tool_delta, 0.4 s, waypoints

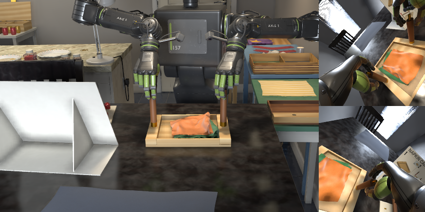R -41 420 1246, 0 100 0, -17 0 -99, 36, tips 15 21 124, 24 72 125, 6 72 125, -10 40 66, -21 39 60. L 194 426 1228, 0 100 0, 48 0 88, 35, tips 15 -22 125, 24 -72 125, 6 -72 125, -10 -40 66, -22 -39 59. Base. Camera 1482, -2 35 94, 100 4 0

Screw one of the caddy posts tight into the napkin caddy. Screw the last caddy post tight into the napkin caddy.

R499500500500501444499t501500500i500499500m500500499r500500500l500500500 L503499500501500411499t500500500i500500500m500499500r500500500l501501501 B500500500
